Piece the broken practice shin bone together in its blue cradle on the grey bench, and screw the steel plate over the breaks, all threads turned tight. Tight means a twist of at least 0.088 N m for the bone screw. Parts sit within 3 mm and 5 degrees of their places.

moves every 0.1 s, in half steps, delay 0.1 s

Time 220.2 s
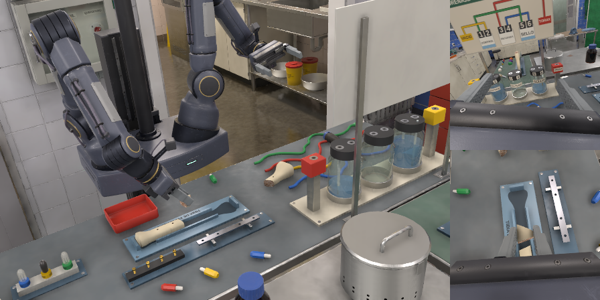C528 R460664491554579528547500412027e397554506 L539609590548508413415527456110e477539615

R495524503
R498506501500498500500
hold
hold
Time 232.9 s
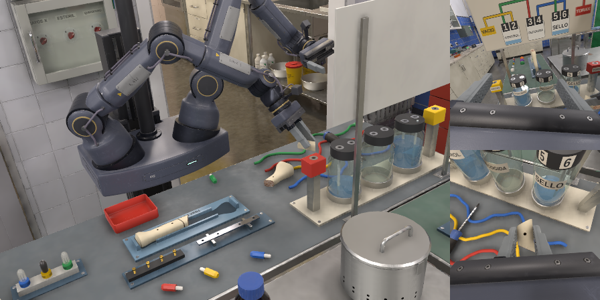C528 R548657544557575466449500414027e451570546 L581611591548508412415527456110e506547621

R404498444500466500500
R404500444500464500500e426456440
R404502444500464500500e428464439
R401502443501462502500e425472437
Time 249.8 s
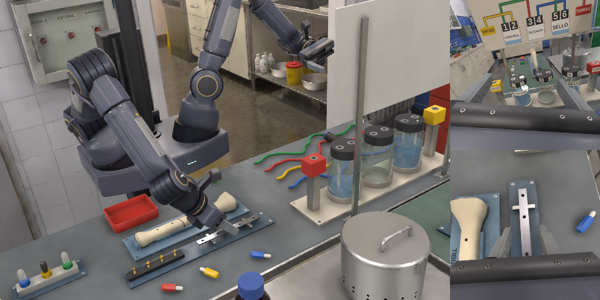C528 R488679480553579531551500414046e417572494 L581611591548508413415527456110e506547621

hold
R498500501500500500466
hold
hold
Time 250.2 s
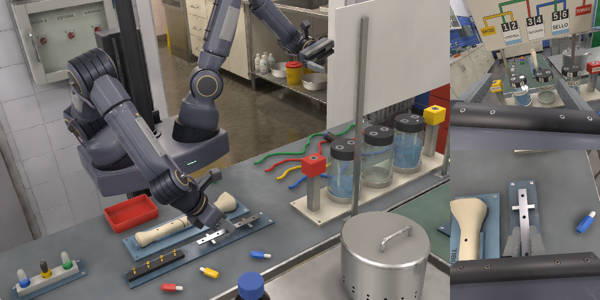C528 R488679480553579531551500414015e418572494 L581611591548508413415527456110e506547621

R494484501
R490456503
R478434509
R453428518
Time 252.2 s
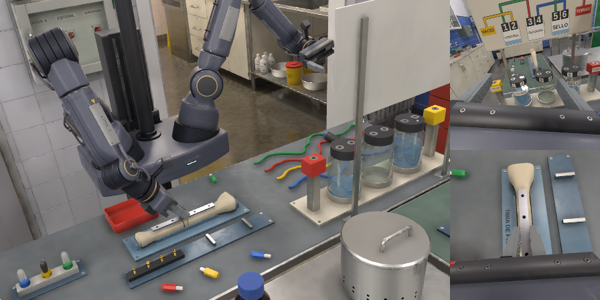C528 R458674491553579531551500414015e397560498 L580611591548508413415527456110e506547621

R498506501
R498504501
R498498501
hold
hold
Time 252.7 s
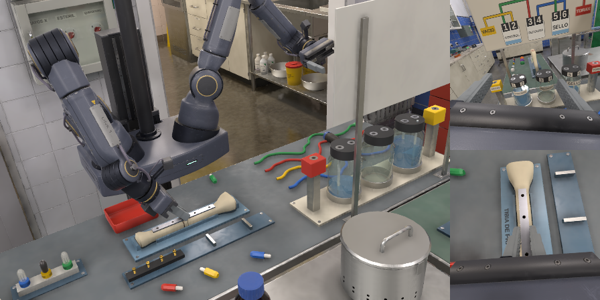C528 R458675491553579530550500413015e397560498 L580611591548508413415527456110e506547621

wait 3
R497500499500500500511
hold
hold
R498498501
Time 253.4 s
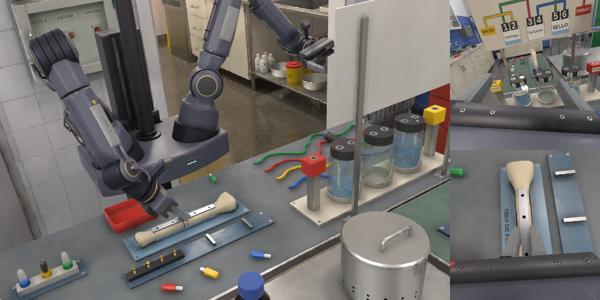C528 R458675491553579530550500413024e397560498 L580611591548508413415527456110e506547621

R496488500
R493462495
R485442483
R476434465
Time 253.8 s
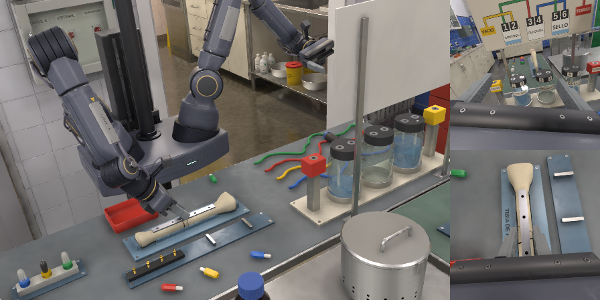C528 R457672491553579530550500413026e396558500 L580611591548508413415527456110e506547621

R469440455
R469452455
R475470463
R487486482
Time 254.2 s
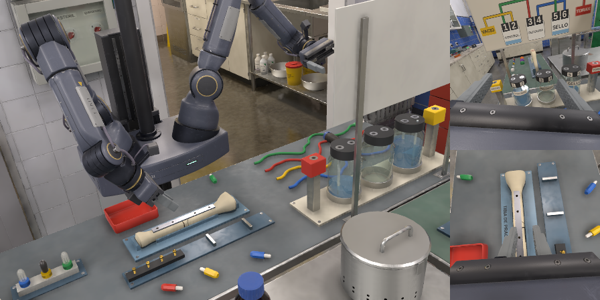C528 R452659482553579530550500413026e391553506 L580611591548508413415527456110e506547621

hold
hold
R498500501
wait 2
R498500501
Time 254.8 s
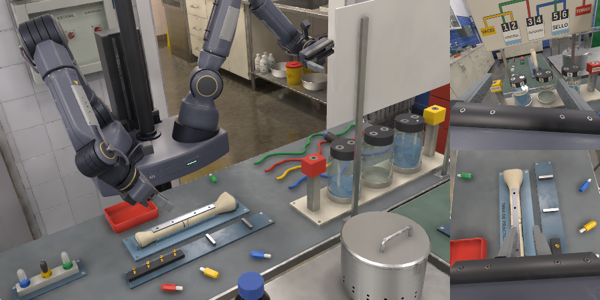C528 R450658479553579530550500413026e390553506 L580611591548508413415527456110e506547621

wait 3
R502500499499500498500
R508498494498504496500
R520496481495508494500
R533494471489514492500
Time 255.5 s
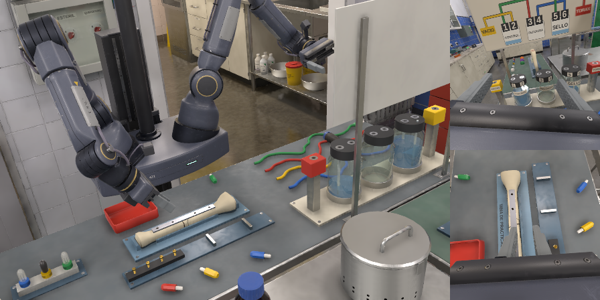C528 R452658478555579528548498412026e390554505 L580611591548508413415527456110e506547621

R542492458486520489500
R547488450485526487500
R550486438484534486500
R550482429483538484500
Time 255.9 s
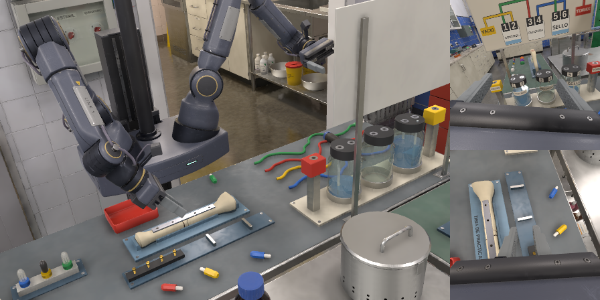C528 R462656468564576511533485407026e391554505 L580611591548508413415527456110e506547621

R547478419482544486500
R537478415483550488500
R525480414487556491500
R507486419491558495500
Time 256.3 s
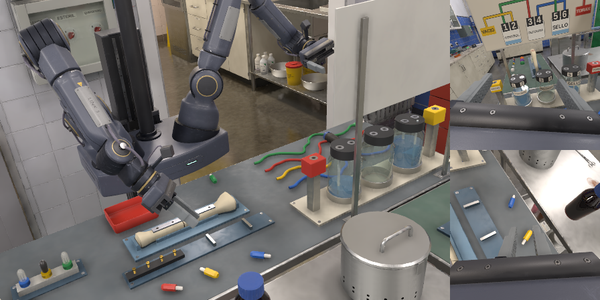C528 R471652451569569479498472404026e391556503 L580611591548508413415527456110e506547621

R493492426496562500500
R476500441502562504500e500510487
R461510457507562510500e498510487
R447520473513560514500e497512486
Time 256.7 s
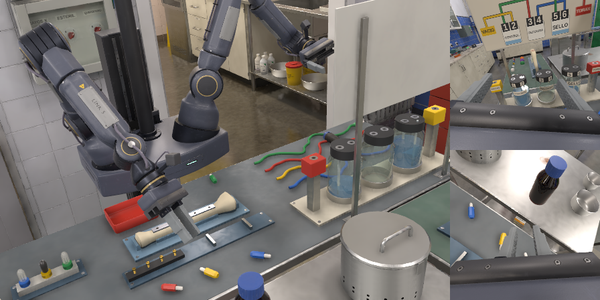C528 R469652436551570450457471415026e392558500 L580611591548508413415527456110e506547621

R429526481519560517500e495514485
R410528484526556521500e484516481
R402530490531546523500e476518478
R404528504536538520500e472518480
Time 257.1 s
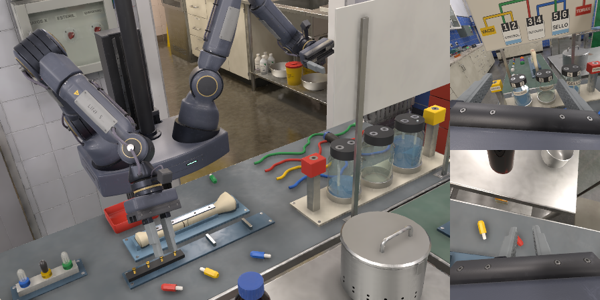C528 R452658432518583448428475435026e390560497 L581611591548508413415527456110e506547621

R418524520538532515500e473516482
R432520533541524511500
R448514539541518507500
R463506538538514504500
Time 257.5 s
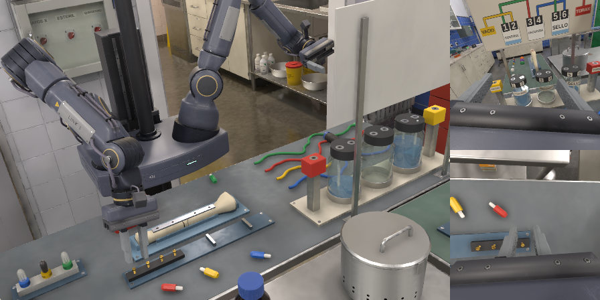C528 R436663437500596473418485445026e384564493 L580610591548508413415527456110e506547621

R475500536531508500500
R482498536528506498500
R488498526521504498500
R493498517513502498500
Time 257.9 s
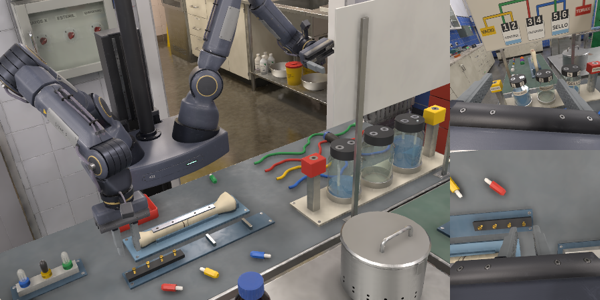C528 R431663444500600496414497449026e379566491 L580611591548508413415527456110e506547621

R497498508506500499500
R497498504
hold
hold
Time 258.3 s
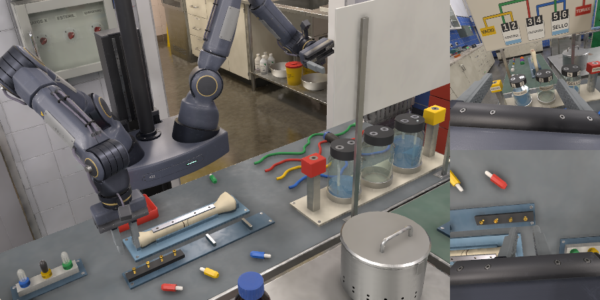C528 R431663446500600500414500449026e378567491 L580611591548508413415527456110e506547621

R498516501498500501494
R496532502
R496538502
R496534502499502498500
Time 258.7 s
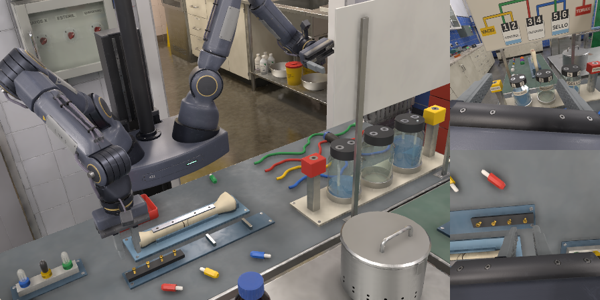C528 R431667446499600500414499449026e379568490 L580611591548508413415527456110e506547621

R496532502
R498528501
R498524501
R498522501
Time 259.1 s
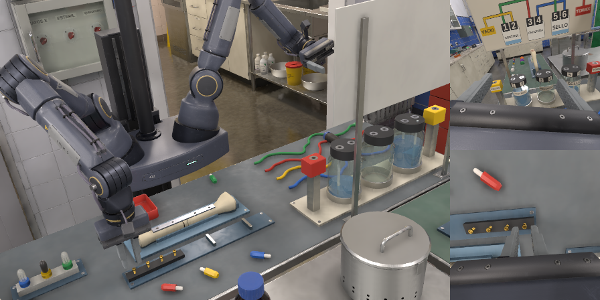C528 R431675446500600500414500449020e380571487 L580611591548508413415527456110e506547621

R498518501
R498516501
R498510501
hold
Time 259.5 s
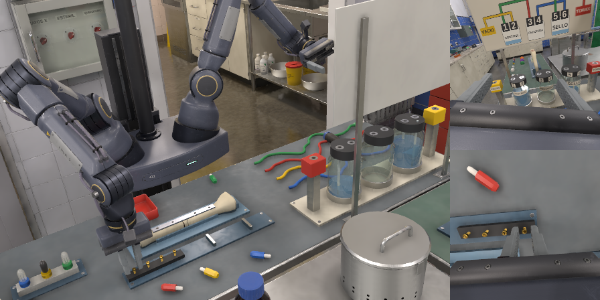C528 R430679446500600500414500450020e381573485 L580611591548508413415527456110e506547621

hold
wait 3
R501496502
hold
hold
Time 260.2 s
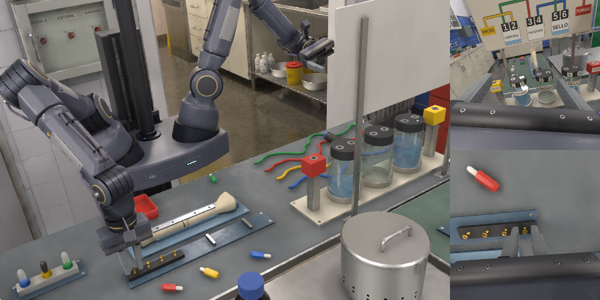C528 R431679446500600500414500449020e381573485 L580611591548508413415527456110e506547621

hold
R496500502500500500480
hold
hold
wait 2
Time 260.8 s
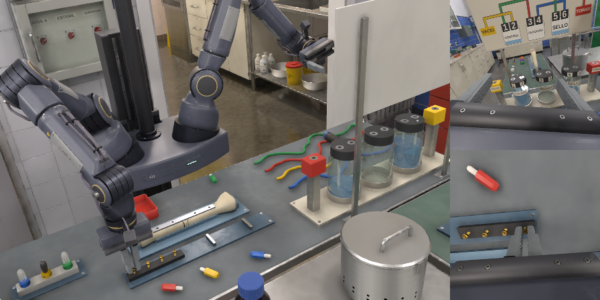C528 R430679446500600500414500449008e381573485 L580611591548508413415527456110e506547621

hold
R499486503500498500500
R499460503
R502446519500494500500
R510446548500488500500
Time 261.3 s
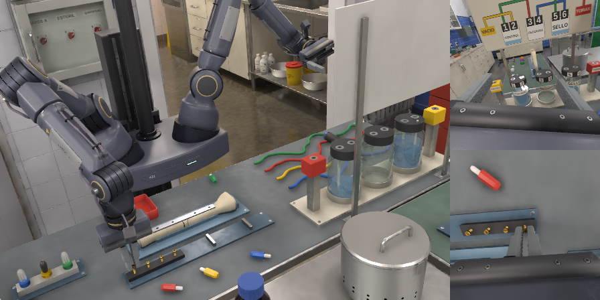C528 R431675446500600500414500449008e380571487 L580611591548508413415527456110e506547621

R518462578500482500500
R522482596500478500500
R526496603500478500500
R523500598500480500500
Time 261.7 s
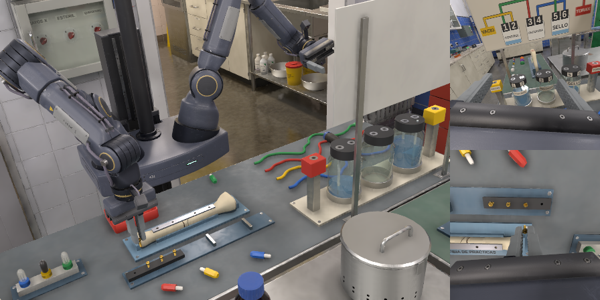C528 R435667461500600499421499438008e379563494 L580611591548508413415527456110e506547621

R519508584503484501500
R514518560502490499500
R507518537500494500500
R501508515500498500500
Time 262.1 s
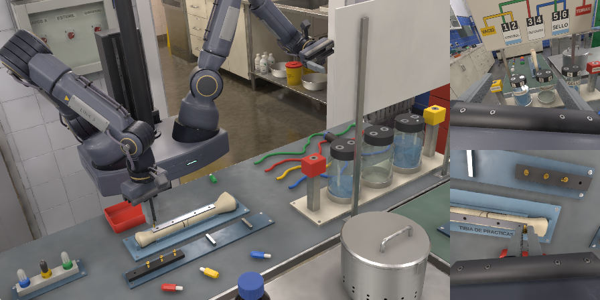C528 R439669479500600499429499429008e382560497 L580611591548508413415527456110e506547621

hold
hold
hold
hold
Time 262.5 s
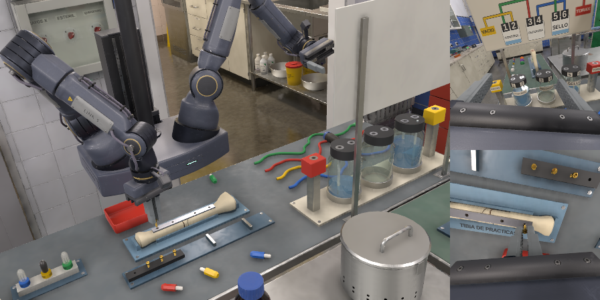C528 R440670481500600499430499429008e383560497 L580611591548508413415527456110e506547621

R498500501
R501502502
R501506502
R498506501
R496506502
R496504502
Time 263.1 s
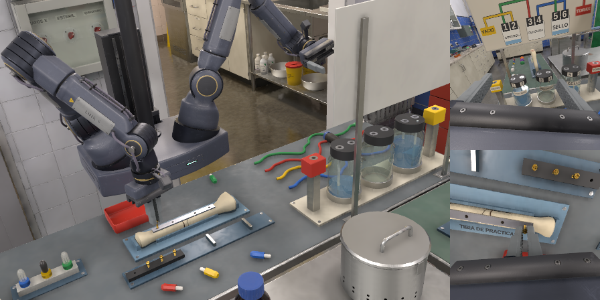C528 R440671481500600499430499429008e383561496 L580611591548508413415527456110e506547621

R498504501
R498506501
R498510501
R498510501
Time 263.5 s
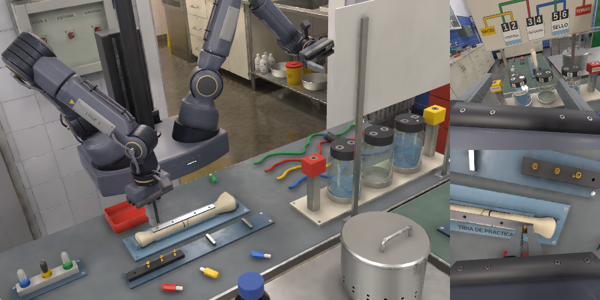C528 R440672481500600499430499429008e384561496 L580611591548508413415527456110e506547621

R498510501
R498508501
R498506501
R498498501
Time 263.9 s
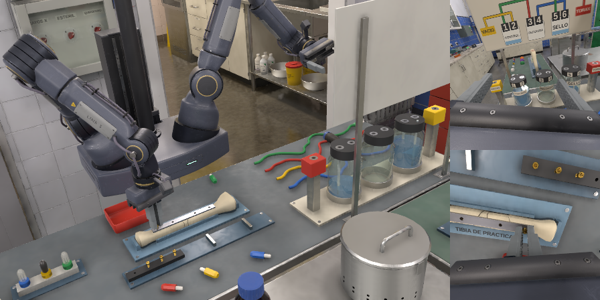C528 R440674481500600499430499429008e384562495 L580611591548508413415527456110e506547621

hold
hold
hold
hold
hold
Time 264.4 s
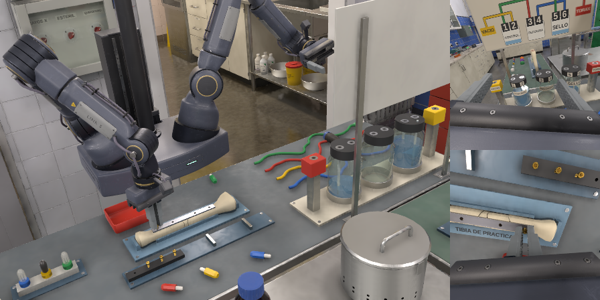C528 R440674481500600499430499429008e384562495 L580611591548508413415527456110e506547621

R498500501502546499500
R498500501502594499500
R498500501502612499500
R498500501500608500500
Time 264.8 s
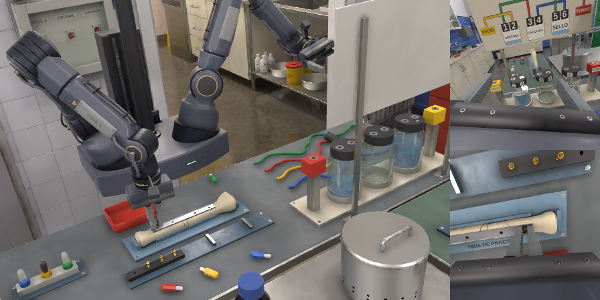C528 R440674481500600500406500466008e386561496 L580611591548508413415527456110e506547621

R498500501500612500500
R498500501500610500500
R498500501500610500500
R498500501500612500500
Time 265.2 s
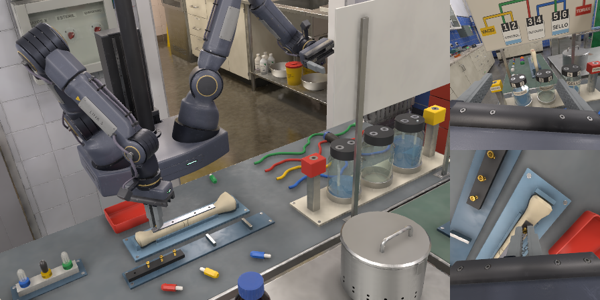C528 R440674481500600501407500537008e391558500 L580611591548508413415527456110e506547621

R498500501500612500500
R498500501500614500500
R498500501500612500500
R498500501500612500500
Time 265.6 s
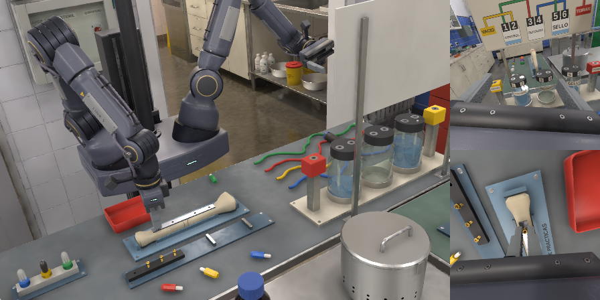C528 R440675481500600501475499597008e396555504 L580611591548508413415527456110e506547621

R498500501500612500500
R498500501500612500500
R498500501500610500500
R498500501500610500500
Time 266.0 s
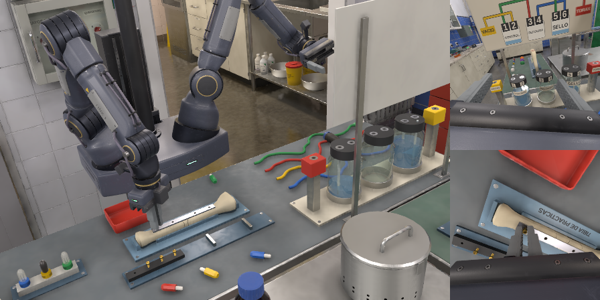C528 R440675481500600500556499583008e402553509 L580611591548508413415527456110e506547621

R498500501500610500500e538494528
R498500501500612500500
R498500501500610500500
R498500501500612500500
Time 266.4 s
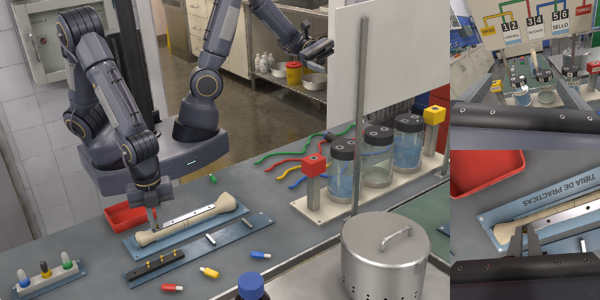C528 R440675481500600500599500514008e410552514 L581611591548508413415527456110e506547621

R496500502500612500500
R496500502500612500500
R496500502500610500500
R498500501503612501500
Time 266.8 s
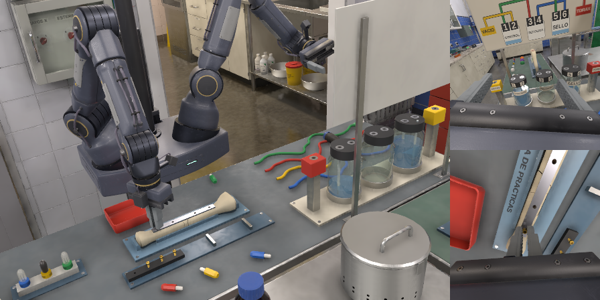C528 R440675481500600500583500444008e418552520 L581611591548508413415527456110e506547621

R498500501503610501500
R496500502500610500500
R496500502500612500500
R496500502500610500500
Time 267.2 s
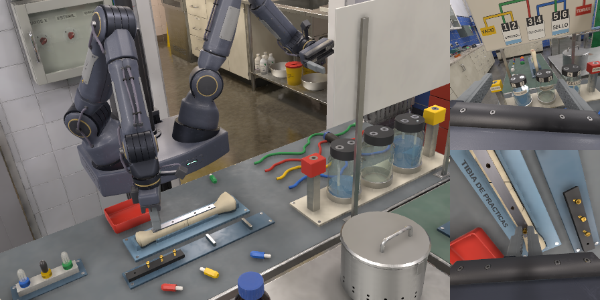C528 R440675481500600500514500401008e427554526 L581611591548508413415527456110e506547621

R498500501501610502500
R498500501500602500500
R498500501500564500500
hold
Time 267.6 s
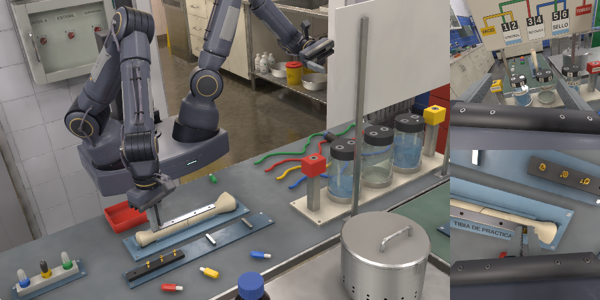C528 R440675481500600500433500426008e436558533 L581611591548508413415527456110e506547621

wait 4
R496502500
hold
hold
R498500501
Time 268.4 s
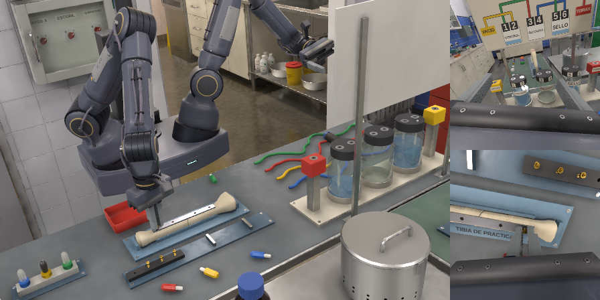C528 R440675481500600500430500428008e437558534 L581611591548508413415527456110e506547621

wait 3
R498500501500500500510
R498500501500500500509
hold
hold
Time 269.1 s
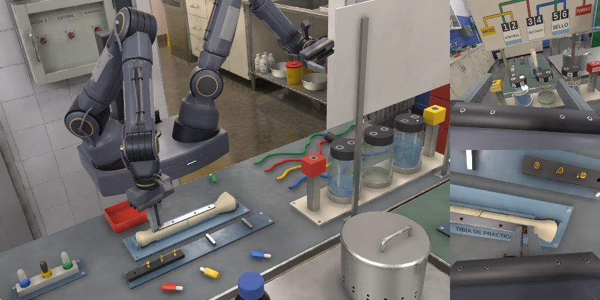C528 R440675481500600500430500428008e437559534 L581611591548508413415527456110e506547621

hold
hold
R496498500499484498500
R496500500499442498500
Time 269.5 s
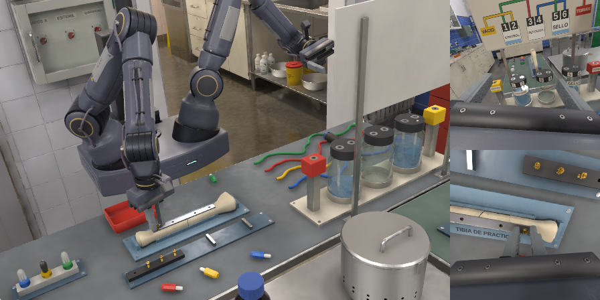C528 R440675481500600500430500428017e437559534 L581611591548508413415527456110e506547621

R494500501500404500500
R496500500500392500500
R497500499500388500500
R498498501500388500500
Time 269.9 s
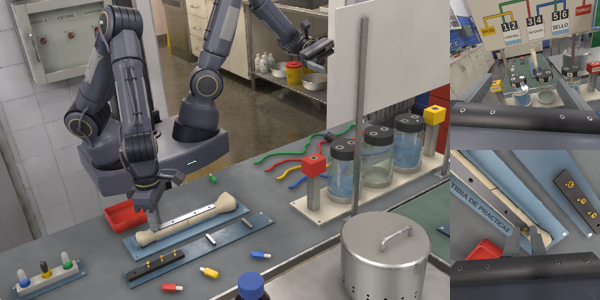C528 R440675481500600500493500400017e430555529 L581611591548508413415527456110e506547621

R498498501500386500500
R498498501501388497500
R498500501502390499500
R497500499500390500500
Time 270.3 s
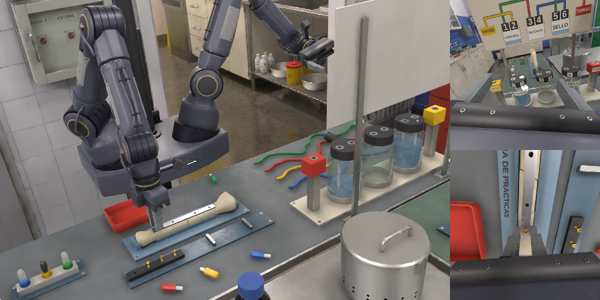C528 R440675481500600500563500422017e421553522 L581611591548508413415527456110e506547621

R498498501499390498500
R496498502499388498500
R496500502500390500500
R498500501500388500500
